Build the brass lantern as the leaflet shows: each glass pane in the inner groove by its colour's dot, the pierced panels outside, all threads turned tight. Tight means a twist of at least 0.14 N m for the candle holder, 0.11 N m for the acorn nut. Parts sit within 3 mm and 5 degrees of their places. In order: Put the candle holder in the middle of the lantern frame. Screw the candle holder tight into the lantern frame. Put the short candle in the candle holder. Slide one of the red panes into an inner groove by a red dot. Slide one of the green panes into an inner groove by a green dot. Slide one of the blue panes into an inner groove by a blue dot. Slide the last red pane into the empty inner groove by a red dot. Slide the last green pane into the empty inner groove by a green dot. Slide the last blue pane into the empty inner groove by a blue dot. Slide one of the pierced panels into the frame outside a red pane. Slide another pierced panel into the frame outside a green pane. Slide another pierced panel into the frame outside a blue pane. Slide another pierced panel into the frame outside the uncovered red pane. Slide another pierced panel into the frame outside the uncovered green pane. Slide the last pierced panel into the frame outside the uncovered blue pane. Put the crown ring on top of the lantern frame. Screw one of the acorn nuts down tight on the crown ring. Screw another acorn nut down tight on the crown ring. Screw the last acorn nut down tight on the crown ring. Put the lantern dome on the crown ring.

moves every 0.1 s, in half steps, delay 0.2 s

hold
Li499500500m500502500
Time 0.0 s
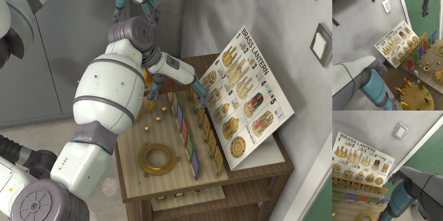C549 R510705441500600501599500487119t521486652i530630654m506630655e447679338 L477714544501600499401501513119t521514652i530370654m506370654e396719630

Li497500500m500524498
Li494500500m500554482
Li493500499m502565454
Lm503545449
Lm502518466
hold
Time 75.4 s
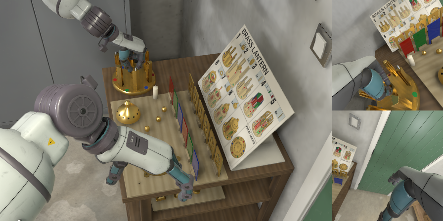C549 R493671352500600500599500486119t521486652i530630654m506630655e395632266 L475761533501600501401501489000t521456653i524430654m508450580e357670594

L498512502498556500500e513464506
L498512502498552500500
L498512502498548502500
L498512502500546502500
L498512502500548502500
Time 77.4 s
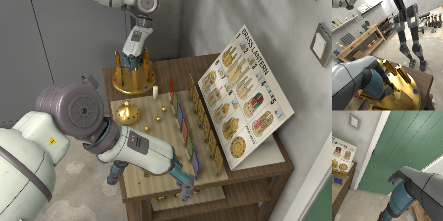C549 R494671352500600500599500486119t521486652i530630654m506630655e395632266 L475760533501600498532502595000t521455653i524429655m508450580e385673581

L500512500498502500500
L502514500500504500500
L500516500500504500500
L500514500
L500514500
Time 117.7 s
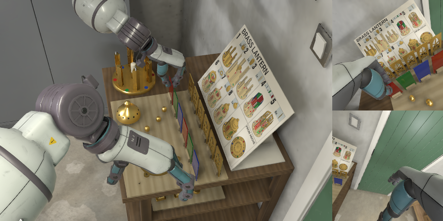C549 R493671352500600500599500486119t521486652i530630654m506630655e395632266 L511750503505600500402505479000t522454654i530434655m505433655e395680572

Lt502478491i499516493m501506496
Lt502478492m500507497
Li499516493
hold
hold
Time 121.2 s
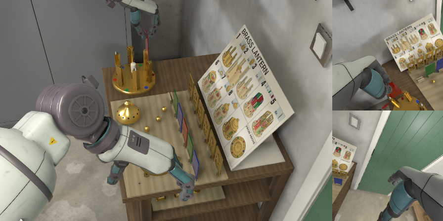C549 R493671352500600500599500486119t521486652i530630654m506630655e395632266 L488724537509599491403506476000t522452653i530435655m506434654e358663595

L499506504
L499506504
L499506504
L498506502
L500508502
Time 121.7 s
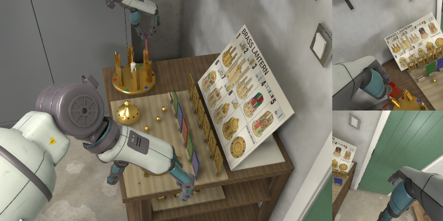C549 R493671352500600500599500486119t521486652i530630654m506630655e395632266 L488725538509599491403506476000t522452653i530435655m506434654e358663595

L500508502
hold
hold
L500500500
hold
hold
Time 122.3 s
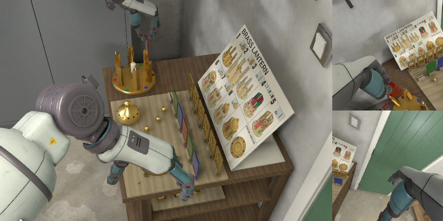C549 R493671352500600500599500486119t521486652i530630654m506630655e395632266 L488727539509599491403506476000t522452653i530435655m506433654e357664595

L500502498502500502500
L501502496506500501500
L501504496508498501500
L501504494509498503500
L501504494509500503500
L501504496509500503500
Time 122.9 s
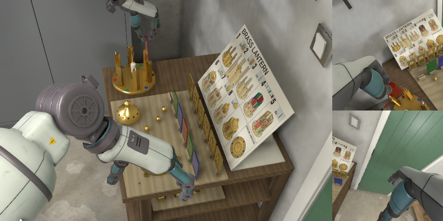C549 R493671352500600500599500486119t521486652i530630654m506630655e395632266 L488727537507600497403506476000t522452653i530435655m506433654e360664594

L501510496509500503500e515498495
L501518492508500501500e515502495
L503530491508500501500e515510493
L501542494507500503500
L502546498
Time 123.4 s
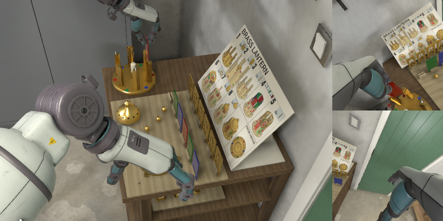C549 R493671352500600500599500486119t521486652i530630654m506630655e395632266 L488733536506600504403507477000t522452653i530435655m506433654e364665593

L500556498502500500500
L500558500502500500500
L500556500
L500542500e501514496
L498528500e502506498
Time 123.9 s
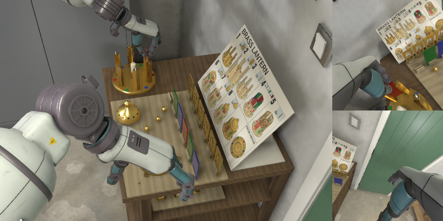C549 R493671352500600500599500486119t521486652i530630654m506630655e395632266 L489746536505600505403506476000t522452653i530435655m506433654e365672591

L500512500
hold
L500500500
hold
Lt503484494i499513495m501505497
Lt501494498i500504498m500502499
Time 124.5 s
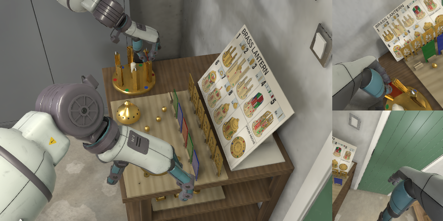C549 R493671352500600500599500486119t521486652i530630654m506630655e395632266 L489750536505600505403506476000t522453653i530435655m506433654e366673590

Lt500501500i500499500m500499500
hold
Li500499500m500499500
Lt500501500m500499500
Lt500503500i500497500m500497500
Lt500507500i500489500m500493500
Lt500510500i500488500m500490500
Lt500507500
Lt500503500i500497500
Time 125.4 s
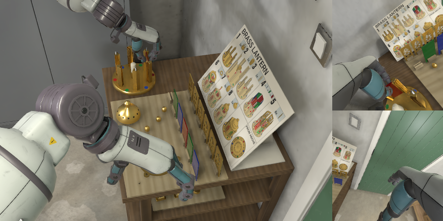C549 R493671352500600500599500486119t521486652i530630654m506630655e395632266 L489750536505600505403506476019t521462653i530422655m506423654e366673590

hold
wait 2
L500496500
L500482500
L500466498
L505450491
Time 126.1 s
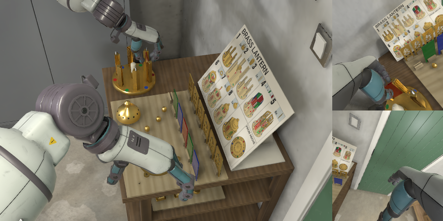C549 R493671352500600500599500486119t521486652i530630654m506630655e395632266 L489749536505600505403506476023t522464653i530421655m506421654e366673590

L512444478498500500500
L523458457e537488489
L532480440e555500478
L541494424498502500500e567514468
L548502412e576520458
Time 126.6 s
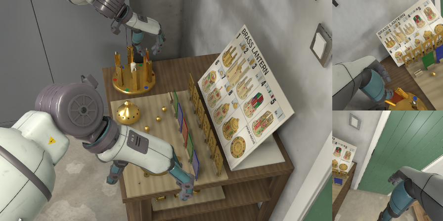C549 R493671352500600500599500486119t521486652i530630654m506630655e395632266 L492737529506600504403506477023t521464653i530421655m506421654e373670588

L551504408498502500500e580522449
L551504408e578520446
L547508409498500500500e575520444
L546508413e569520443
L540508426498502500500e556516450
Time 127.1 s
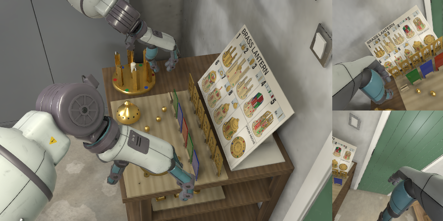C549 R493671352500600500599500486119t521486652i530630654m506630655e395632266 L507739502505600502403505478023t521464653i530421655m506421654e394675575

L532506440e543512458
L521504458e529508470
L512502474e517506483
L506500489e507502493
hold
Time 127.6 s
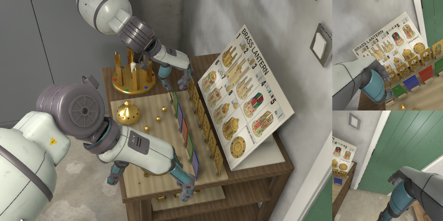C549 R493671352500600500599500486119t521486652i530630654m506630655e395632266 L514740487504600501402504478023t521464653i530421655m506421654e405678565

hold
hold
L500514500
L500528498498500498500
L498540498
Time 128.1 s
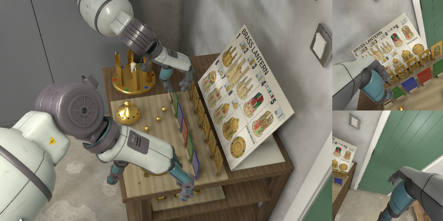C549 R493671352500600500599500486119t521486652i530630654m506630655e395632266 L515740487504600501402504478023t521464653i530421655m506421654e405679564

L498540498
L498534498
L500522500
L500512500
Le502494502
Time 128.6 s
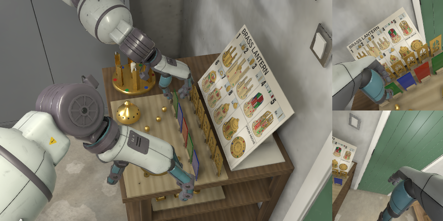C549 R493671352500600500599500486119t521486652i530630654m506630655e395632266 L514750487505600500403505478023t521464653i530421655m506421654e404684563

hold
hold
Lt500499500i500502500m500502500
Lt500496500i500505500m500505500
Li500505500m500505500
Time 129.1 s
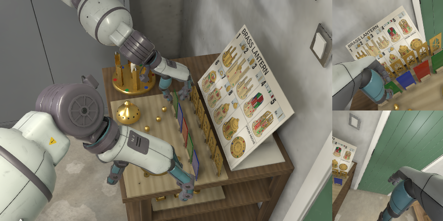C549 R493671352500600500599500486119t521486652i530630654m506630655e395632266 L514751487505600500402505478021t522463653i530422655m506422654e404684563

Lt500496500i500506500m500505500
Lt500497500i500506500m500505500
Lt500497500i500506500m500505500
Lt500497501i500506500m500505500
Lt500497501i500506500m500505500
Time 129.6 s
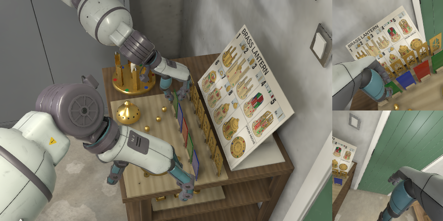C549 R493671352500600500599500486119t521486652i530630654m506630655e395632266 L514751487505600500402505478008t522458653i530430655m506430655e404684563

Lt500495500m500505500
Lt500494500
Lt500494498i500505498m500501499
Lt501486495i499511496m500504497
Lt502478491i499516493m501507496
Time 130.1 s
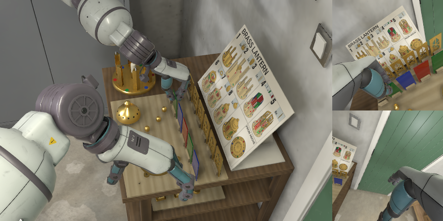C549 R493671352500600500599500486119t521486652i530630654m506630655e395632266 L514751487505600500402505478000t522455654i530435655m506434655e404683563

Lt502476491i499517493m501508496
hold
hold
L500484500
L500468500
L500452500
